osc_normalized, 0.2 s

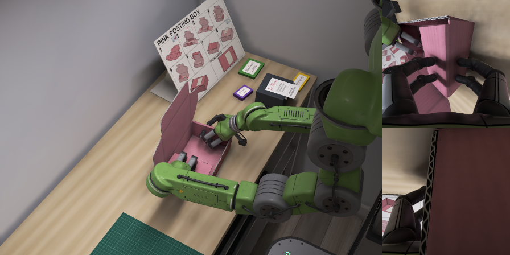R 537 -101 27, 71 2 -71, -6 100 -3, 5, tips 18 -10 127, 18 11 128, -18 11 127, -18 -10 127. L 497 110 63, 11 -67 -74, -3 74 -67, 35, tips 18 25 130, 18 -26 131, -18 -26 131, -18 26 130. Base. Camera 24 890 1287, 34 -58 -74, -87 -50 0

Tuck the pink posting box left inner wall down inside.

[0.000, 0.000, 0.000, 0.000, 0.000, 0.000, 1.00, 0.000, 0.000, 0.000, 0.000, 0.000, 0.000, 0.000, 0.000, 0.000, 0.000, 0.000, 0.000, 0.013, -0.007, -0.025, 0.212, -0.070, 0.030, 0.44, 0.000, 0.000, 0.000, 0.000, 0.000, 0.000, 0.000, 0.000, 0.000, 0.000, 0.000, 0.000, 0.000, 0.000, 0.000]
